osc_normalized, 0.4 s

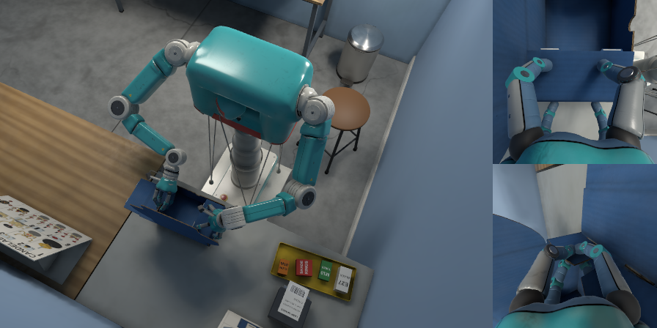R 517 -130 50, 85 9 -51, -43 67 -61, 0, tips 0 -6 122, 7 0 122, 0 8 122, -7 0 122. L 487 84 85, 3 -47 -88, -66 -67 34, 86, tips 0 49 123, 50 0 123, 0 -50 123, -50 0 123. Base. Camera 806 362 1435, -40 -18 -90, -45 89 2

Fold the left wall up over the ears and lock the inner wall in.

[0.000, 0.000, 0.000, 0.000, 0.000, 0.000, 1.00, 0.000, 0.000, 0.000, 0.000, 0.000, 0.000, 0.000, 0.000, 0.000, 0.000, 0.000, 0.000, -0.001, 0.051, -0.234, 0.562, 0.009, 0.004, -0.11, 0.000, -0.082, -0.001, -0.071, 0.000, -0.001, 0.000, -0.007, 0.000, -0.007, 0.000, 0.000, 0.000, 0.000, 0.000]
